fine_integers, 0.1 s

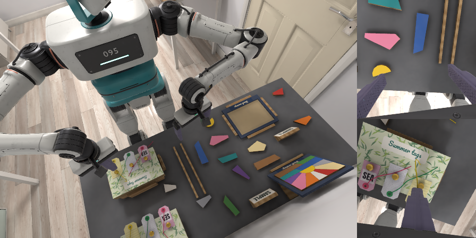R 421 -155 940, -1 0 -100, 29 -96 0, 0. L 378 190 908, 0 0 -100, 26 -96 0, 128. Base. Camera 680 73 1598, -47 10 -88, 36 93 -9
42136,-15536,93992,-31084,-4541,115,0,37794,19006,90804,31128,4168,28,12756,0,0,0

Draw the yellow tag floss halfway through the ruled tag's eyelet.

41096,-15839,92392,-31071,-4535,97,8,37805,19010,90805,31129,4171,30,12756,0,-1,-3
